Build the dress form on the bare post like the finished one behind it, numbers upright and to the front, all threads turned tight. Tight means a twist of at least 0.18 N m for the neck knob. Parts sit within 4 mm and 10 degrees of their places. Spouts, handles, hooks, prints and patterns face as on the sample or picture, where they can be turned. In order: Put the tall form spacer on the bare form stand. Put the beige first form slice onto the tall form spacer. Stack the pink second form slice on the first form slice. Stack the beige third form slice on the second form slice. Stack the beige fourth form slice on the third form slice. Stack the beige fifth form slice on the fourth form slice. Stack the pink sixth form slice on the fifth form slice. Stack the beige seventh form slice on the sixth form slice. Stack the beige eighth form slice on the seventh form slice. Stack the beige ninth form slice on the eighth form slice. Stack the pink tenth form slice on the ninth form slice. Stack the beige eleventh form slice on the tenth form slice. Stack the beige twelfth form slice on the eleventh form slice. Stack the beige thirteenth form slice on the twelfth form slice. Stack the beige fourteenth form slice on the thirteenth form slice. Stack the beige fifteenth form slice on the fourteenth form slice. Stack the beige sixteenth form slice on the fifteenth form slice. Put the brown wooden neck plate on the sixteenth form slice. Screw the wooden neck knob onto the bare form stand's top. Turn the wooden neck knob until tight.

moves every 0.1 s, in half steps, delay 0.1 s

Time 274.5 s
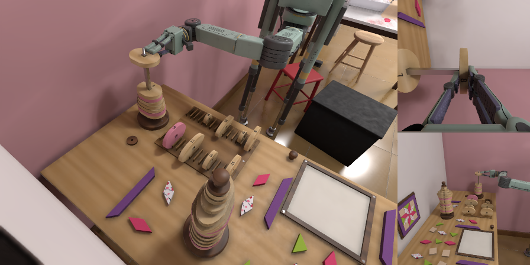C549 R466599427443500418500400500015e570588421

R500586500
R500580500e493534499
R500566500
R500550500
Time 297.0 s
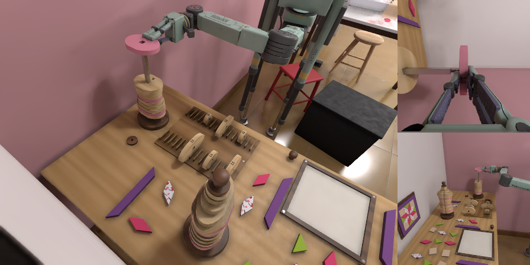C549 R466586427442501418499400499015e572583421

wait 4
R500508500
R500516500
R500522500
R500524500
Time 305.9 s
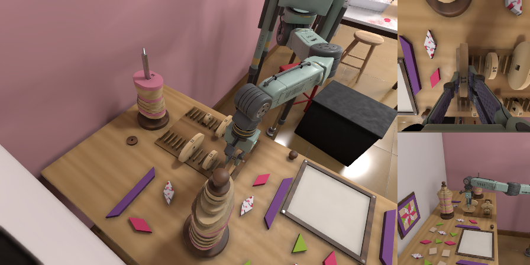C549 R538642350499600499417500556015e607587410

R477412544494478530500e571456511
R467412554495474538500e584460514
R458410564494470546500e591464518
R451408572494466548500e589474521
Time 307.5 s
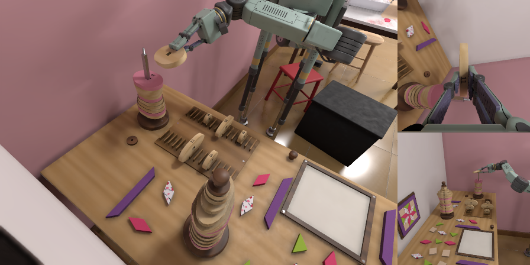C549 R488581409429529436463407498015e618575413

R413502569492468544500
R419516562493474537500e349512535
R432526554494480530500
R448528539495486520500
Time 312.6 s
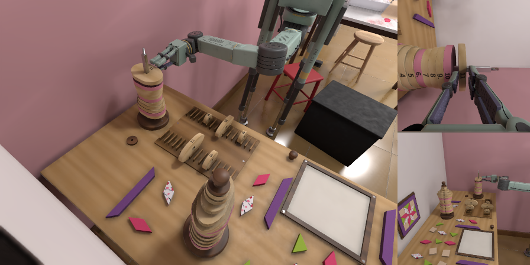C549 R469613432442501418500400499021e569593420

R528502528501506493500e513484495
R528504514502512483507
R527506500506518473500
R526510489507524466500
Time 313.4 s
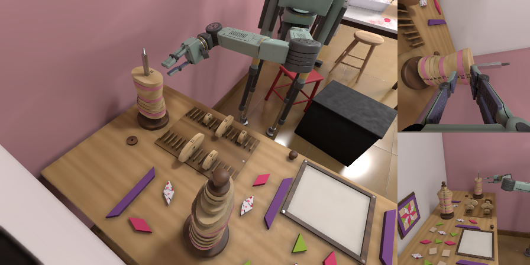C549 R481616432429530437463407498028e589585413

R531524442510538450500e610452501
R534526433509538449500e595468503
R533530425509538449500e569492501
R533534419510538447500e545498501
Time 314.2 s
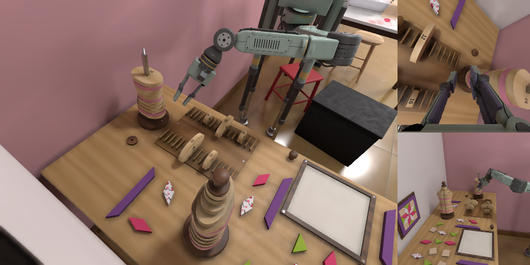C549 R494629402449584479414454523028e616577412

R532540418508536450500
R529538418508536450500
R526538424506532454500
R524536432505530459500
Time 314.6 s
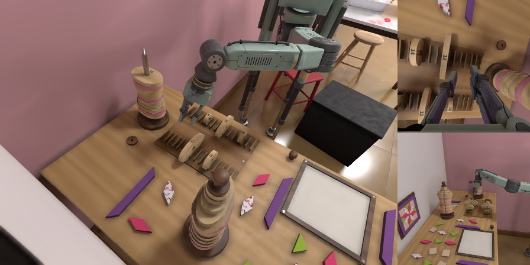C549 R500637385478597495412482543028e603582411

R520532445504524466500
R514528458502518474500
R507524474501510484500
R504518490e485502505
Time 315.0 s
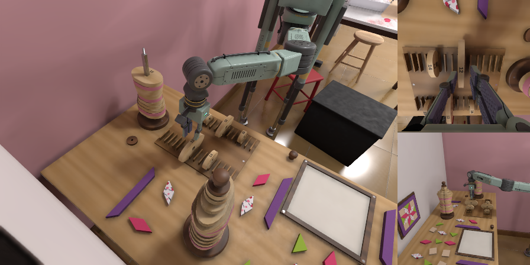C549 R504643375499600501418498557028e586587414

R500510497
R500502500497500500500
hold
hold
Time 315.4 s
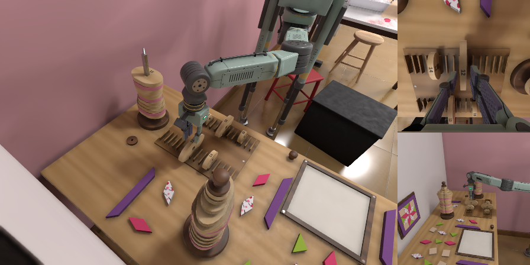C549 R504645374500600500418500557028e584587414

R501508499
R500518497500500500497
R500528497
R500528500
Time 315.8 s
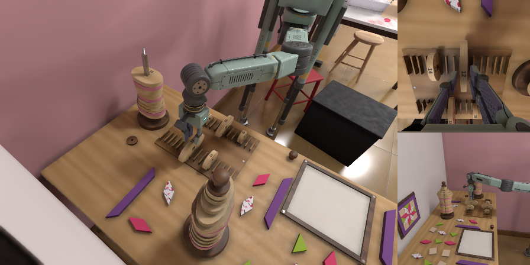C549 R504647374500600500418500557025e585588414

R500528500
R500524500
R500518500
R500510500
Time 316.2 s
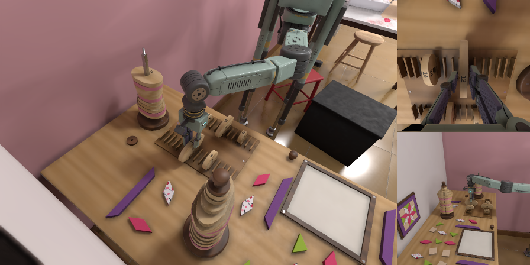C549 R504653374500600500418500557025e585591413

hold
R500502500
R500502500500500500483
hold
hold
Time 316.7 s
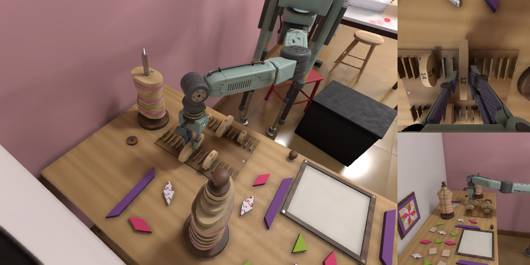C549 R504654374500600500418500557025e585592413

hold
hold
hold
hold
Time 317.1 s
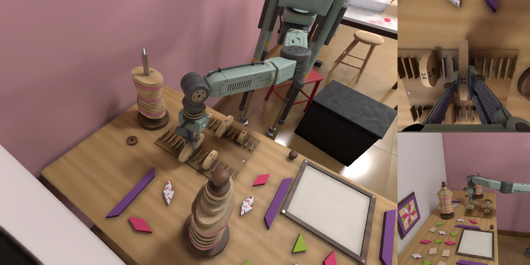C549 R504654374500600500418500557016e585592413

hold
hold
hold
R500490500
R500478500
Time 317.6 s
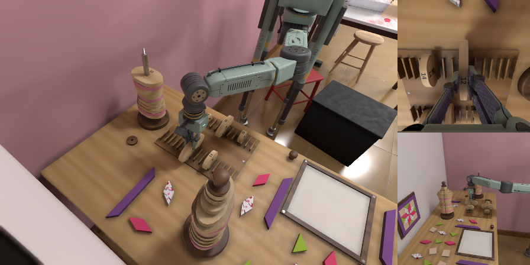C549 R504654374500600500418500557015e585592413

R500456500e497474506
R500440503499498501500e500464506
R501424511498494509500e528460502
R498420523498486520500e556458495
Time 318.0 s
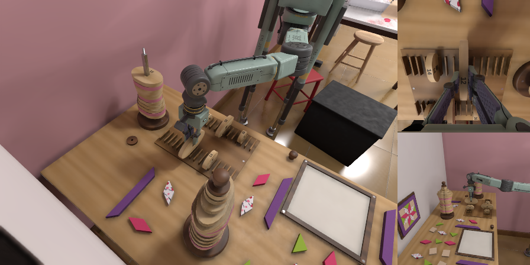C549 R504646374500600500418500557015e585588414

R497414536496478531500
R495412547493474537500
R493408556492470544500e606456499
R492408563494466548500e602472501
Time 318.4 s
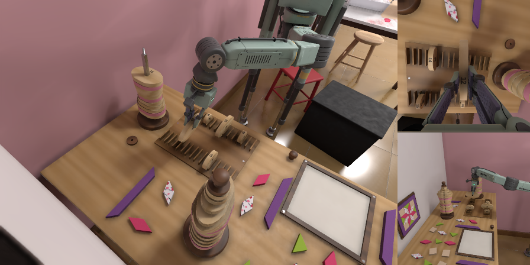C549 R503629380481598494412486546015e600579413

R488406567494464551500e594488501
R486406571494464551500e578502501
R481408575493464553500e560504503
R478412575492464550500e540494507
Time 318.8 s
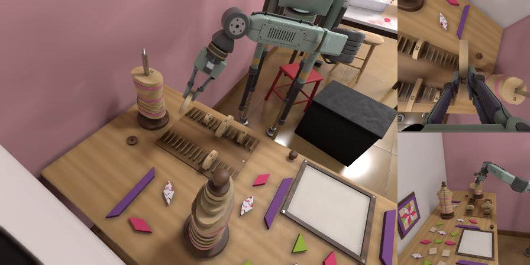C549 R501610394452585480413457525015e619575413

R472416575493464553500e516504501
R467418572493462553500e494496500
R462428568493462553500e467490500
R456436563491464551500e437502494
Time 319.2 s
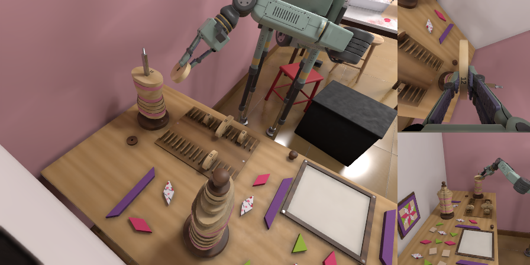C549 R496592409432562460430429508015e623575414

R449444559490464553500e411510494
R443456551491462551500
R437472540492464550500
R431486532491466549500
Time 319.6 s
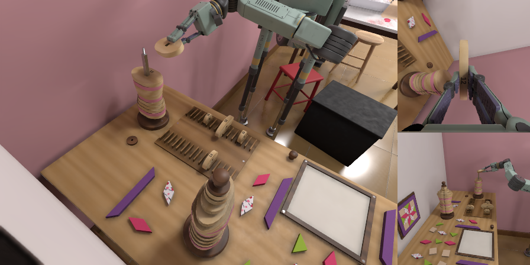C549 R486581421428533439459409499015e607574413

R430504517492470544500
R431516510493474537500
R439524504494478530500e406520528
R450526501497484521500
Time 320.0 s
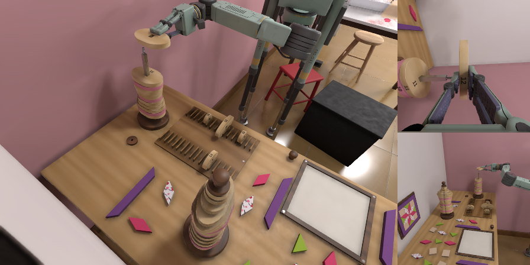C549 R472581426437508423490401498015e582577418

R472522498498492511500
R491518498
hold
R501504499500500500500
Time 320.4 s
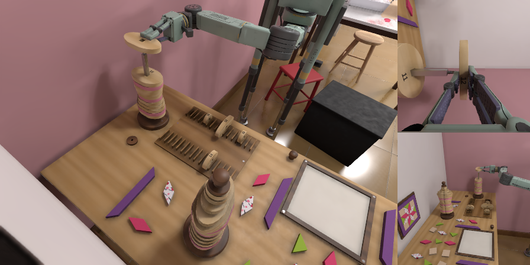C549 R465585426442501418500400500015e572580422

hold
hold
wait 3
R499508501
R497516500
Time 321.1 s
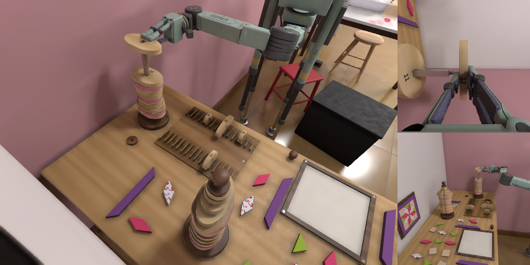C549 R465586426442501418500400499015e573580421

R497524500
R500526500
R501528501
R500528500
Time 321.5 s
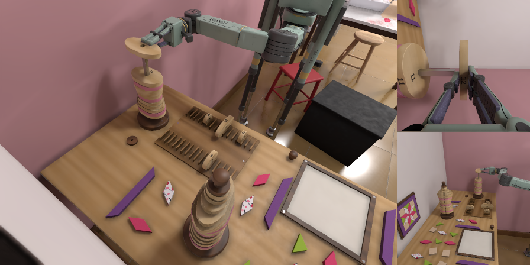C549 R465590426443501418500400499015e572582421

R500532500
R500538500
R500550500e497516497
R500558500
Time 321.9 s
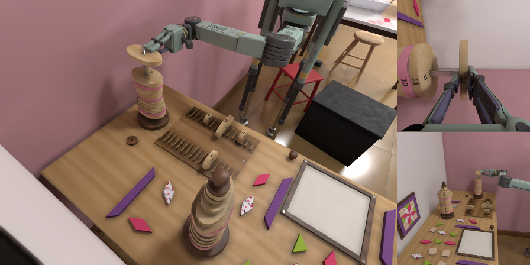C549 R465597426442501418500400499015e571586420

R500552500
R500540500
R500524500
R500514500
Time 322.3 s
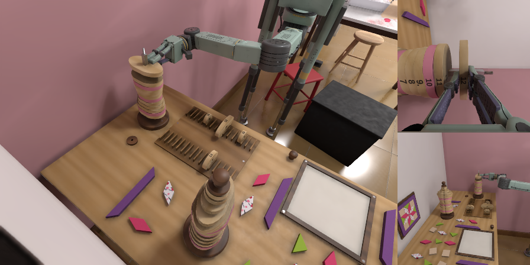C549 R465607426442501418500400500015e570591420

hold
hold
hold
R500500500500500500510
R500500500500500500505
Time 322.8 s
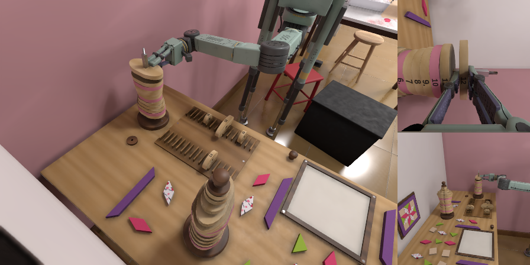C549 R465609426442501418500400499015e570592420

hold
hold
hold
hold
R506500505
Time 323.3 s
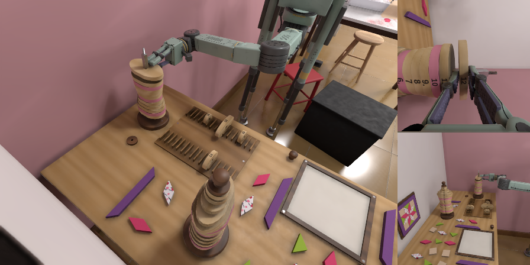C549 R465609426442501418500400499020e570592420

R512500514
R517500523
R520500529
R524498536e493496505
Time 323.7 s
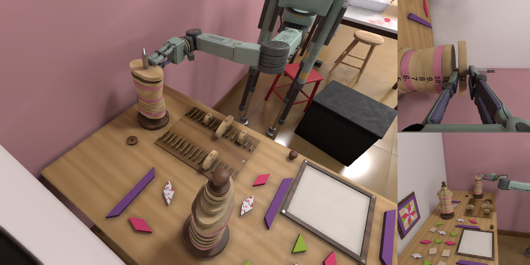C549 R467609429442501418500400499021e570592420

R527498538500502500500e497492503
R530502533501506493500e513486495
R534506522502512483507
R539508514504518471500
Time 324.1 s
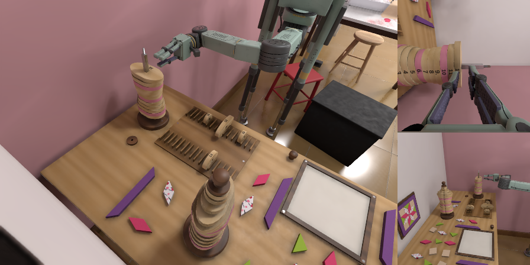C549 R473609436440503420496400499021e570591420

R541510508507524466500
R544516499507528460500
R551520492508532456500
R555524485509534451500
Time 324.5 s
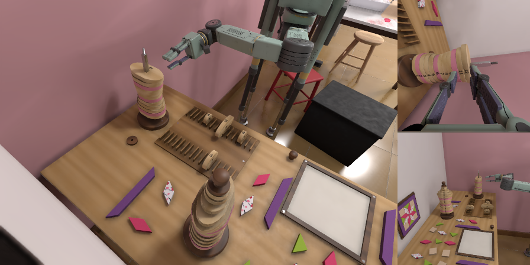C549 R482612437430522432471404498027e584586415

R560526479509536449500
R564530474509536449500e630464497
R569534468510538447500
R572536463512538448500
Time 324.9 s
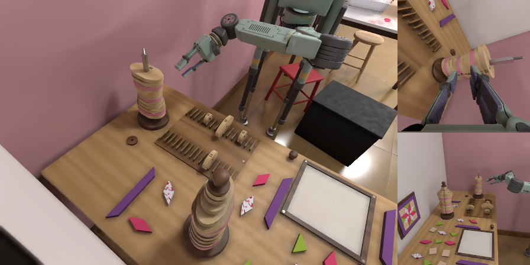C549 R495618432429552452439421504027e610580412

R574540457510536450500
R576544453509536449500
R577546451510536447500
R576548450510538447500
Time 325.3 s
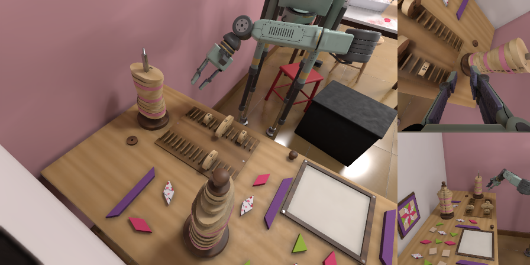C549 R510626424443578473418446519027e630575415

R577548448510538447500
R573548450509538449500
R571550451509536449500e481504494
R563548455508534453500
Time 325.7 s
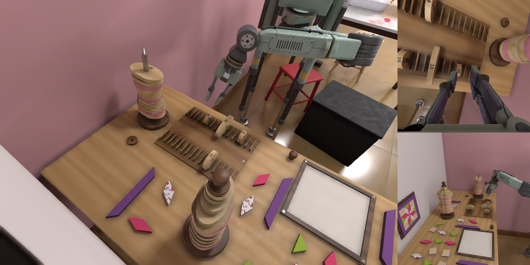C549 R525636413470595491411475539027e634578415

R557544458507530457500
R546540464505524464500
R536534473503518473500
R519526485501510484500e484502496
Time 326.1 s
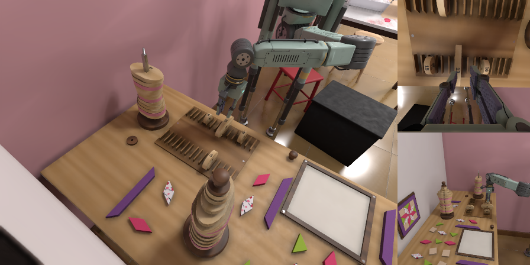C549 R536644405496600500416497555027e629579413

R507518495e493500499
R500510500e497498500
hold
hold
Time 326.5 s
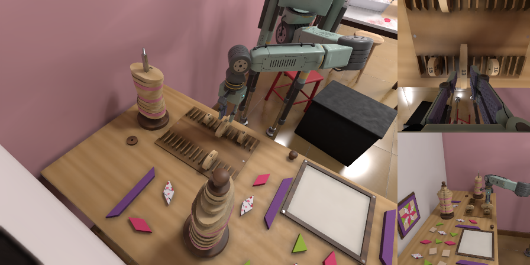C549 R538648404500600500418500557027e627580413

hold
R500508500
R500518497500500500497
R500530497
R500534500
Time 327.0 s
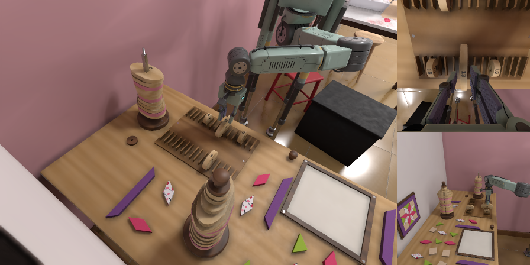C549 R538650404500600500418500557026e627581412

R500530500
R500520500
hold
hold
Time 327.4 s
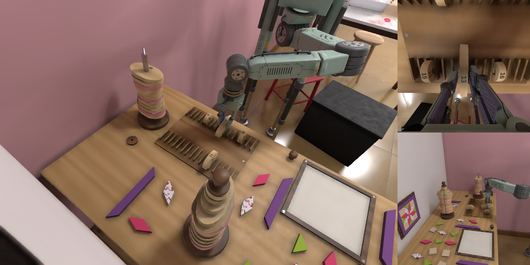C549 R537655403500600500418500557024e627584411

hold
R500500500500500500484
hold
R500502500
hold
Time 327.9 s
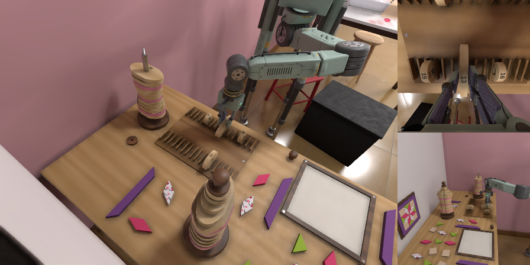C549 R538655404500600500418500557017e627584411

hold
hold
hold
hold
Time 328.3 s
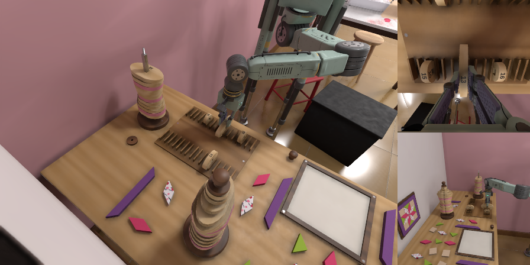C549 R537655404500600500418500557015e627584411

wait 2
R500492500
R500478500e502484504
R500456500e502474507
R499440501499500501500e503470508
